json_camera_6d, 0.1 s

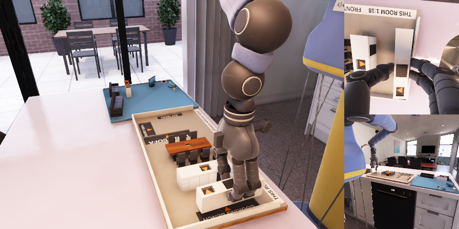R 139 164 587, 4 87 49, 32 46 -83, 27, tips 0 -25 176, 15 24 177, -15 24 178. Base. Camera 515, -3 -89 -45
{"arm": {"position": [0.139, 0.164, 0.587], "rotation": [0.948, -0.187, 0.258, 0.317, 0.459, -0.830], "gripper": 0.027, "thumb": [0.000, -0.025, 0.176], "index": [0.015, 0.024, 0.177], "middle": [-0.015, 0.024, 0.178]}, "base": [0.000, 0.000, 0.000]}

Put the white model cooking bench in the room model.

{"arm": {"position": [0.142, 0.180, 0.592], "rotation": [0.956, -0.174, 0.237, 0.291, 0.456, -0.841], "gripper": 0.012, "thumb": [0.000, -0.007, 0.169], "index": [0.015, 0.010, 0.173], "middle": [-0.015, 0.009, 0.173]}, "base": [0.000, 0.000, 0.001]}
